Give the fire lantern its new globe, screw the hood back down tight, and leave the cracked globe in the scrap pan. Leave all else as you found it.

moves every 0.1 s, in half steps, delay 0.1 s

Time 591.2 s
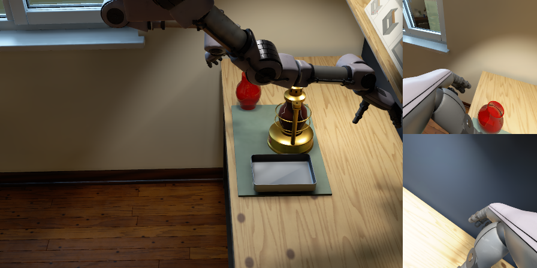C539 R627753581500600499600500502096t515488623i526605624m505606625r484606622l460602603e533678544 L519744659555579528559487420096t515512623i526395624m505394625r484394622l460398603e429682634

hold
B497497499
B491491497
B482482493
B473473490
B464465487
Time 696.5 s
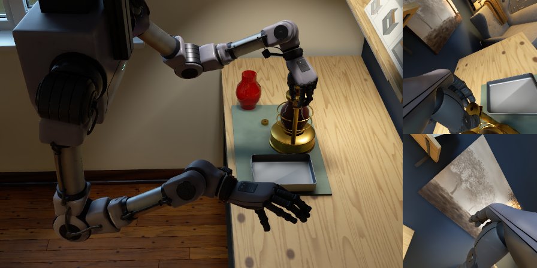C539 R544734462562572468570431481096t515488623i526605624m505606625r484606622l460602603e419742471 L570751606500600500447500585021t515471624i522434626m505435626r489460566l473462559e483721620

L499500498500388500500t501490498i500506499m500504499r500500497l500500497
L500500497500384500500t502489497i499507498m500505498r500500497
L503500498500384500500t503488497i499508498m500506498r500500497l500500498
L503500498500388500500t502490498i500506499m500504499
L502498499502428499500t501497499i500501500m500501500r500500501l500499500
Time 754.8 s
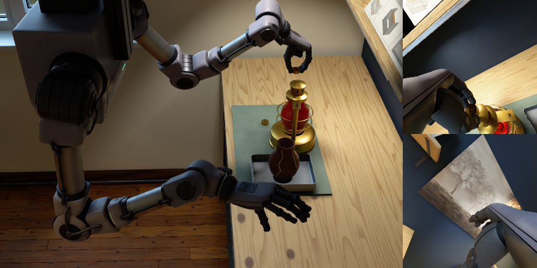C539 R544734462561572467570431481096t515488623i526605624m505606625r484606622l460602603e419742471 L570730616499600499403499476019t515472624i522439625m505438625r488458556l472461551e480728610

L503574458499506498500
L502562476500504500500
L502538489
L502520496
hold
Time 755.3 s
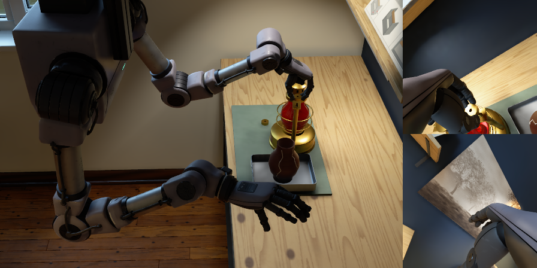C539 R544734462561572468570431481096t515488623i526605624m505606625r484606622l460602603e419742471 L571747605499600500402499482019t515472624i522439625m505438625r488458556l472461551e474734598

hold
L500498500
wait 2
L499500498
L500504497
L500506497
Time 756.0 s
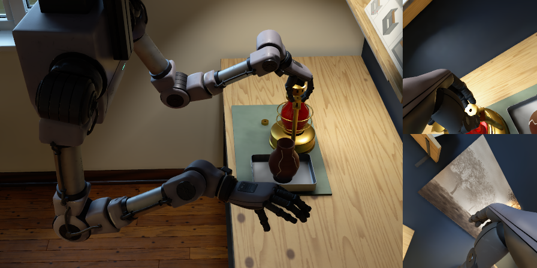C539 R544734462562572468570431481096t515488623i526605624m505606625r484606622l460602603e419742471 L571748605500600500402500482019t515472624i522439625m505438625r488458556l472461551e474734598

L500508500
L500510500
L500510500
hold
hold
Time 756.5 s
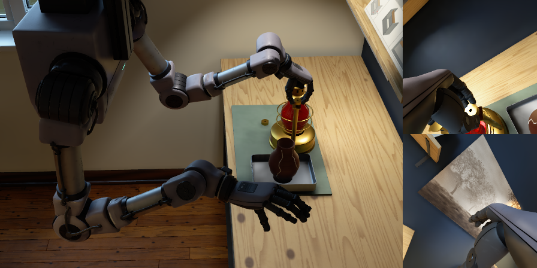C539 R544734462562572468570431481096t515488623i526605624m505606625r484606622l460602603e419742471 L571750605500600500402500482019t515472624i522439625m505438625r488458556l472461551e473734597

hold
L497500500500546500500t502486496r500499500l500499500
L497502500500592500500t502487497i499507498
L495500504500616500500m500508497
L496500501497620500500t501488497i500506498m500507497
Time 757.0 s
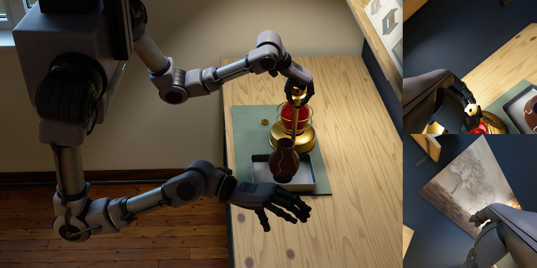C539 R544734462562572468570431481096t515488623i526605624m505606625r484606622l460602603e419742471 L571751605499600501401499512019t516472624i522439625m505438625r488457556l472460551e472733606

L496500501497620500500
L497500502497610500500t500491498i500505498m500505497
L498498501497568500500t500497499i500502499m500502499
L500498503497518500500t500501500i500499500m500500501
L500498503500460500500m500499501
